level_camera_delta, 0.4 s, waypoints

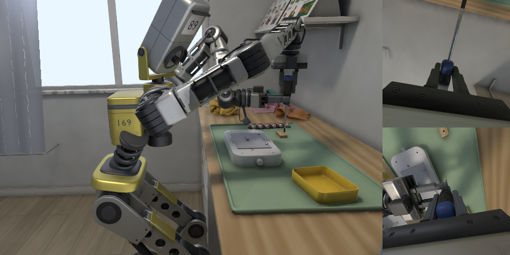R 332 150 1001, 0 100 0, 99 0 -11, 29. L 327 181 1001, 99 0 -16, 16 0 99, 27. Base. Camera 383, -1 27 96, 100 2 0

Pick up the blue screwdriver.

R500500500500500500471 L500500500500500500529 B500500500
